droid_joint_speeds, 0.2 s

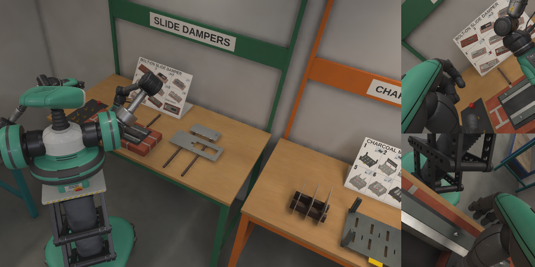R joints -20 132 7 115 -26 62 55, 367 -264 93, 11 -2 -99, -66 75 -8, 96, tips 17 -11 124, 20 104 125, 4 96 127, -14 92 123, -27 83 109. L joints 75 16 -43 122 55 -87 28, 422 -90 315, 20 -28 -94, -56 76 -34, 28, tips 16 -17 107, 16 -77 108, 6 -43 74, -10 -40 66, -22 -39 59. Torso joints 214. Base. Camera -1193 -126 1397, 69 -30 -66, -34 -94 8

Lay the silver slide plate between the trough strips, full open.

[0.00, 0.00, 0.00, 0.00, 0.00, 0.00, 0.00, 0.00, 0.000, 0.000, 0.000, 0.000, 0.000, 0.000, -0.002, 0.034, -0.003, 0.001, 0.033, -0.004, 0.015, 0.005, -0.006, 0.00, 0.00, 0.00, 0.00, 0.00, 0.00, 0.00, 0.70, 0.000, 0.000, 0.000, 0.000, 0.000, 0.000, 0.000, 0.000, 0.000, 0.000, 0.000, 0.000, 0.000, 0.000, 0.000, 0.000, 0.000, 0.000, 0.00]
